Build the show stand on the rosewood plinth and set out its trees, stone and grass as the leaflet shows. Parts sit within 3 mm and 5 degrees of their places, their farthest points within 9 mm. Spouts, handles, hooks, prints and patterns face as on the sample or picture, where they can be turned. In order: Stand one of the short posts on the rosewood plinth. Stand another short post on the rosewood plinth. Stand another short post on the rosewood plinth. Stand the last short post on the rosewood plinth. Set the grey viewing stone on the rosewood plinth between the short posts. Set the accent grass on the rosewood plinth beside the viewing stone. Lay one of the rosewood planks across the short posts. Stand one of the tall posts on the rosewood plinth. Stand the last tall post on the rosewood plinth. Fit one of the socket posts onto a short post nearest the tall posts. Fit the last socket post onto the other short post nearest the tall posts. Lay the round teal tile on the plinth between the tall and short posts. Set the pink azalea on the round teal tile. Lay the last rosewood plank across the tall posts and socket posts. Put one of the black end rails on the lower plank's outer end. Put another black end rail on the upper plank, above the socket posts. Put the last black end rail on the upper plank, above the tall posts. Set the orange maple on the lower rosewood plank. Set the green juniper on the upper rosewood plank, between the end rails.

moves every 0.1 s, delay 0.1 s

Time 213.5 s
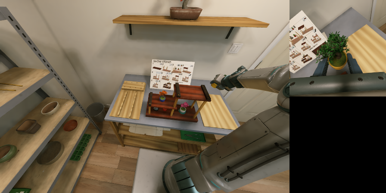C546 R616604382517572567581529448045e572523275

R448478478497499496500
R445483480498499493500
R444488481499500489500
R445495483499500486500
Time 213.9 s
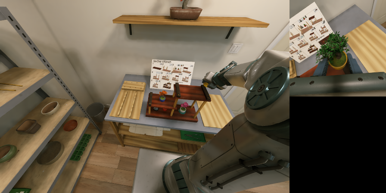C546 R595596373522572565583521449045e544517267

R449500486500500484500
R461507492500500486500
R475512498500501489500
R492517505500501494500
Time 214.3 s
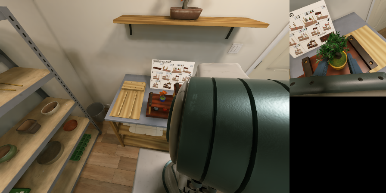C546 R576597368538566565585503448045e517519262

R501517509
R504511507
hold
hold
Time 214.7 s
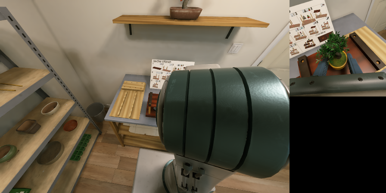C546 R575603370541564565585500447045e514520267

hold
R501505501
R501511501
R501512501
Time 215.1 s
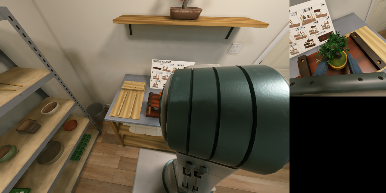C546 R575604370540564565585500447045e515520267

R501508500
R500504499
hold
hold
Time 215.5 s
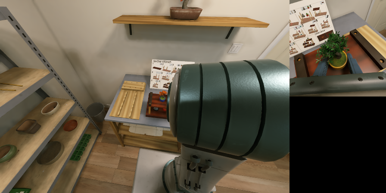C546 R576607371541564565585500447045e517519269

R500500500500500500500
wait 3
R500500500500500500515
hold
hold
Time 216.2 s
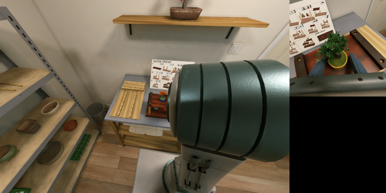C546 R576607371541564565585500447060e517519269

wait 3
R496494494
R492488487
R489480478500499500500
R493475472
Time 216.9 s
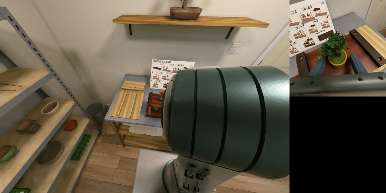C546 R574605368540564565585500447060e514520265

R510477470
R529481471
R543486472
R548487472
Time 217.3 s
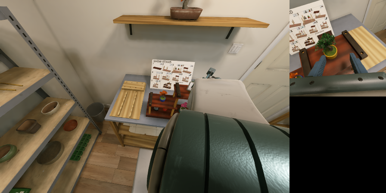C546 R578595356540564566586500448060e513520250

R546487473
R543488476
R534491481
R523494487e504499500
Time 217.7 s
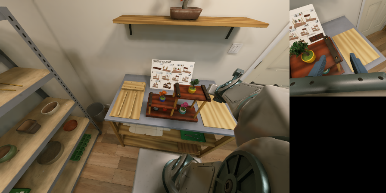C546 R596590346539564566586501449060e523519243

R511497493e499500502
R504499498e499500502
Re500500501
hold
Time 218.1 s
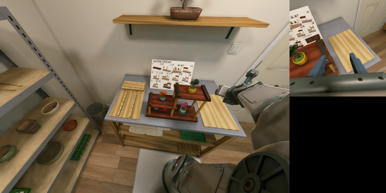C546 R602588342539564566586501448060e524519243

hold
hold
hold
hold
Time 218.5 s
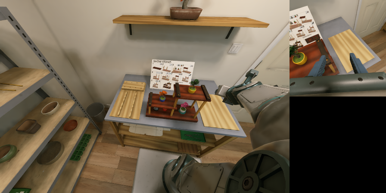C546 R602588342539564566586501448060e524519243

hold
hold
hold
hold
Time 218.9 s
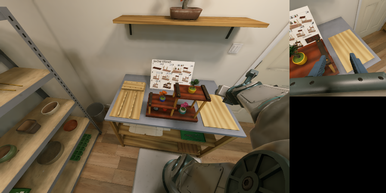C546 R602588342539564566586501448060e524519243

done
